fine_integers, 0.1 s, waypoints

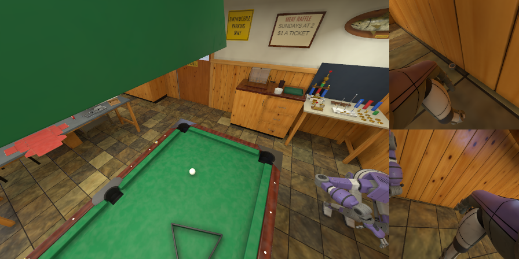R 478 -198 617, 8 16 -98, 49 86 18, 96, tips 15 -12 123, 21 106 124, 4 106 125, -12 107 122. L 288 335 105, 18 30 -94, 93 -36 7, 28, tips 15 -17 124, 15 -76 125, 7 -44 74, -10 -41 66. Base. Camera 1312 -1139 1861, -64 -42 -65, -52 85 -3
47838,-19775,61686,7872,29891,2728,9600,1497,-1209,12305,2109,10569,12422,400,10636,12531,-1250,10674,12161,28834,33452,10486,-24347,-16815,-4875,2809,1508,-1694,12430,1526,-7649,12530,671,-4358,7406,-986,-4066,6610,0,0,0

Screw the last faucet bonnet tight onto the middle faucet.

47887,-19761,61678,7846,29849,2729,9600,1495,-1208,12305,2108,10569,12422,400,10636,12531,-1250,10673,12161,25429,34906,9446,-24348,-16814,-4879,2844,1508,-1716,12430,1432,-7621,12546,672,-4359,7417,-985,-4066,6620,58,34,-6
